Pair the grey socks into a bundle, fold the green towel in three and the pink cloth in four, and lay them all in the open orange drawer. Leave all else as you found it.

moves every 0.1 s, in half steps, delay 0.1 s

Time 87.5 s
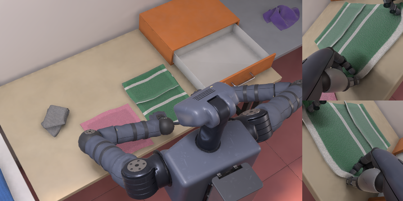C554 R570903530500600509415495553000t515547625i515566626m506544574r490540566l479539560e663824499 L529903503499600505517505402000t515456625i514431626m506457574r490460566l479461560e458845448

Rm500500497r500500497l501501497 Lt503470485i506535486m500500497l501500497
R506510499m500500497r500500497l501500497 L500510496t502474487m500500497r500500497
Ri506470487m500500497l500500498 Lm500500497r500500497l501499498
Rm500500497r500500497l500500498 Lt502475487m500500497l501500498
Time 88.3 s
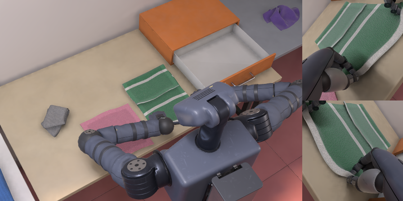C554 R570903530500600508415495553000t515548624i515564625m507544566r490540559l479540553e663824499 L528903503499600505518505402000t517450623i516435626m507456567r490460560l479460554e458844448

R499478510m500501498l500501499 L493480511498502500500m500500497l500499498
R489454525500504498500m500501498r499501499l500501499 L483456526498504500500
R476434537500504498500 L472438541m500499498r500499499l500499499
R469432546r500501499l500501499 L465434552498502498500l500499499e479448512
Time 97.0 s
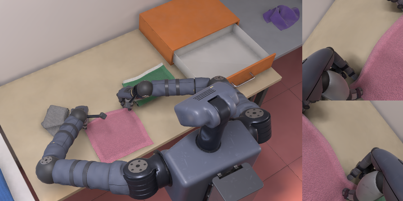C554 R487903532501600499419502559012t514521625i516553626m506544574r490540566l479539560e586842516 L443903507500600499510499401011t514478625i517447626m506456574r490460566l478461560e427828410

Rt502513498i502490496m500500499r500500499l500500499 Lt501492499
Rt502525494i503481491m500500497r500500497l500500497 Lt502481496i502513495m500500498r500500498l501500498
Rt504534489i505475486l501500497 Lt503470491i504522489m500500497r500500497
R500510504i504478487m500500497r500500497 L498512500t504468489i505524486m500500497l501500497
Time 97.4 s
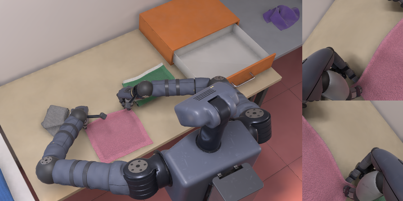C554 R487903532501600499419502559001t515527624i518543623m506544572r491540564l479539558e586842516 L443903507500600498510498401002t514473624i518455624m506456573r490460565l479461559e427828410

Rm500500497r500500497l501501497 Lt504468489i505525485m500500497r500500497
Rt503532488i505476485m500500497 L498512500m500500497r500500497l501500498
Rm500500497r499500497l500500498 Lt504468488i506526484m500500497r500500497l500500498
Rt504532488m500500497r499500497l500500498 Lt504468488m500500497r500500497l500500498
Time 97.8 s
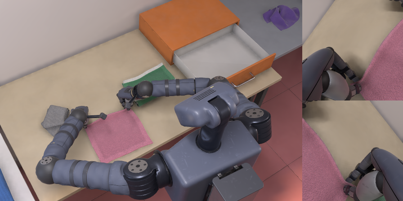C554 R487903532501600499419502559001t515528624i518543623m506544568r491540561l479540555e586842516 L443903507500600499510499401000t514470624i518454624m506456569r490460562l479460556e427828410

Rt504533488m500500497l500500498 Lm500500497l500500498
Rm500500497r500501497l500501498 Li506527484m500500497r500499497l500499498
R500510504m500500497l500501498 Lm500500497l500499498
R507498493m500501498 L503500490l500499498
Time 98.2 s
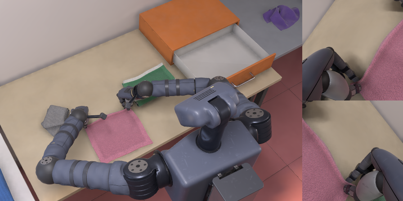C554 R487903532501600499419502559000t515529624i518544623m506544565r490541558l478540553e586842516 L443903507500600499510499401000t514470624i518454624m506456565r490460558l479460553e427828410

R516480478500502500500r500501499l500501499 L511482475500502500500m500499498r500499498
R524462459r500502499l500501499 L522462457l500499499
R532446444502502500500 L530446442t504468487r499499499l500499499
R539446433 L537446432500502500500r499498499
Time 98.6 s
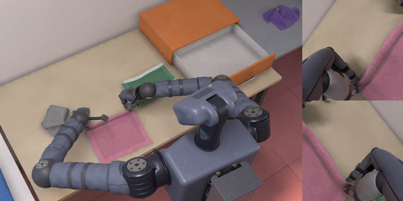C554 R490898526501600499420502560000t515529624i518544623m506545563r490542556l478542551e590842517 L446898500500600499509499400000t514470624i517454624m506455563r490459556l478459551e426827404

R541454429e531490509 L539456429
R542472427500500500500e529498505 L540472427
R544488423e526508499 L542488423500500500500
R544510423500500500500e523520491 L544508421
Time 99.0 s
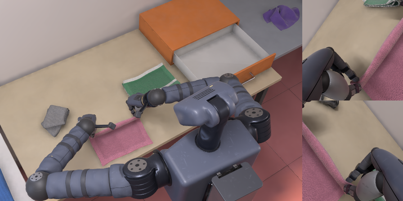C554 R499889510501600500420501560000t515529624i518544623m506545563r490543556l478542551e596841518 L455890485500600499509499400000t514470624i517454624m506455563r490457556l478458551e424822391

R540526425e519528486 L540526425502500500500
R536538438 L534538438
R527544451 L527544451
R520542466 L520540466
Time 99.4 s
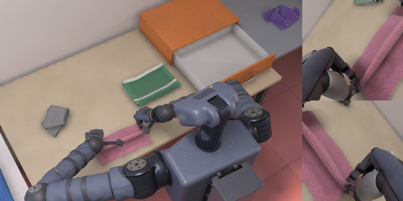C554 R508895495500600500420500560000t515529624i518544623m506545563r490543556l478542551e600847516 L463895470500600500509500400000t514470624i517454624m506455563r490457556l478458551e424822381

R514534476 L514532476
R507520487 L507520487
hold
hold
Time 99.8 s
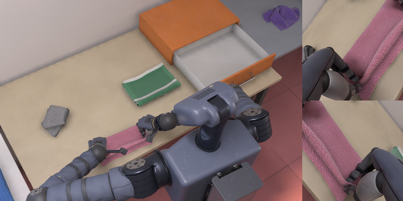C554 R510901491501600500420500560000t515529624i518544623m506545563r490543556l478542551e602851513 L465901466500600500509500400000t514470624i517454624m506455563r490457556l478458551e425824378

hold
R500498500t504530489i505477487 L500498500t504470489i505525486
R502496500t502516495i501495497m500499504r500499502l500499501 L500496500t502485495i501506496m500501504r500500503l500501501
R500494500t501495500i498521503m500500507r500498506l501498505 L498496500t501506500i498479503m500500507r501503505l501502506
R500494502t500485500i497533502m500499510r500498509l501498508 L498494500t501516500i498472501m500501510r500501507l501502505
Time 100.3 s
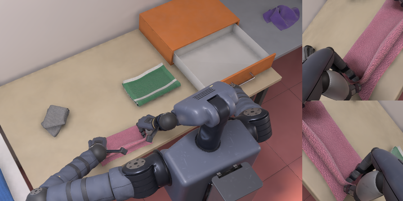C554 R510901491501600500420501560000t515529624i518544623m506545563r490543556l478542551e602851513 L465901466500600500509500400000t514470624i518454624m506455563r490457556l478458551e425824378

R500494500t501481500i498531501 L500494500t501520500i498468500r500501504
R500494500t500487500i499520499m500500502r500500504l500499504 L502494500t500514500i499481499m500501504r500500502l500500502
Rt500496500i500507500m500500502r500500502 Lt500505500i500492500m500500502r500500502
Rm500500501 Lr500500502l500500502
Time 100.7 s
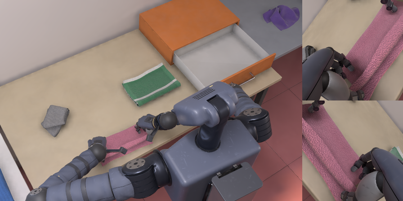C554 R510899491501600500420501560032t515514624i515578625m506543573r490540565l479539559e602851513 L465900466500600500509500400032t515486624i515421625m506457573r490459562l478460556e425823378

Lr500500502
Li500501500r500500502l500500502
hold
R502490502 L500498500500504500500t500498500i500501500r500501501l501501501
R506468503 L498494502500512500500t500490499i500509499m500500498r500501499l501500499
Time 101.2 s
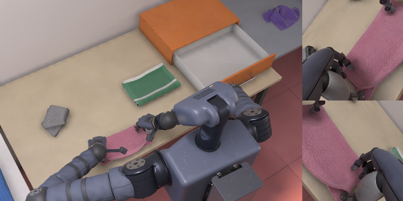C554 R510899491501600500420501560033t515514624i515580626m506543574r490540566l478539559e602851513 L465899466500600500509500400033t515487624i515420625m506457575r490459565l478460559e425823378

R515446510e512472519 L498490502500522500500t500498500i500502500m499500500r500501500l501500500
R530434521e529458525 L498486504502530500500t501490499i501510499m500500498r500500499l500500499
R548432535e551452525 L498484504502534498500t500502501i500498501m500500501r500500501l500500501
R561442544e572454518 L496482504500534500500
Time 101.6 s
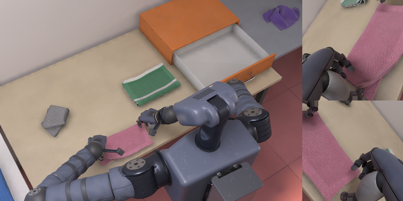C554 R513889493500600500420500560033t515514624i515580626m506543574r490540566l478539559e605845516 L465898466500600500494500400025t515481624i516426625m506457574r490460565l479461559e425821377

R570454549e588454513 L496484504500534500500i499496500
R574460552 L498486504502536500500
R574460554500500500500 L496490504502536500500
R572460553 L496492504500536500500
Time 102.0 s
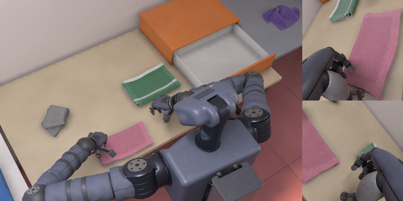C554 R528878503500600500420500560033t515514624i515580626m506543574r490540566l478539559e623835519 L464894467500600501468501405027t515483625i515424625m506457574r490460566l479461560e424817377

R572462553 L496496504500536498500
R572464553 L498502504502536498500e496492521
R568466549 L498504504502536500500
R559470542 L497506506502536500500
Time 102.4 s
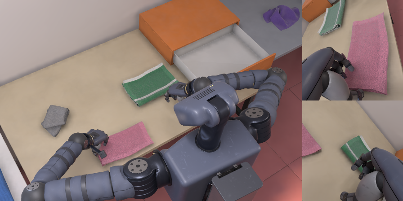C554 R544870515500600500420500560033t515514624i515580626m506543574r490540566l478539559e643825514 L464893468502600501444502417027t515483625i515424625m506457574r490460566l479461560e423815380

R548476533 L496510504500536500500
R535482526 L496512504500536500500
R524488520 L498512504500534498500
R511494509 L498512504502530498500
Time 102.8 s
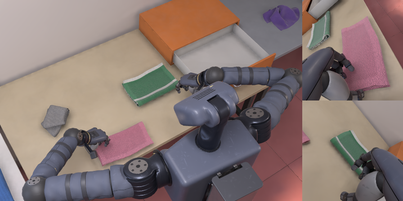C554 R554864522500600500420500560033t515514624i515580626m506543574r490540566l478539559e655818508 L463895469502600502424503435027t515483625i515424625m506457574r490460566l479461560e423817385

L498510504502524500500
L498506502500518500500
L498504502500512500500
hold
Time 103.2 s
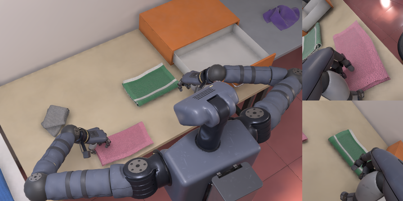C554 R556863524500600500420500560033t515514624i515580626m506543574r490540566l478539559e656817507 L463897470503600502414504450027t515483625i515424625m506457574r490460566l479461560e423819389

hold
hold
L504516496
L505530493
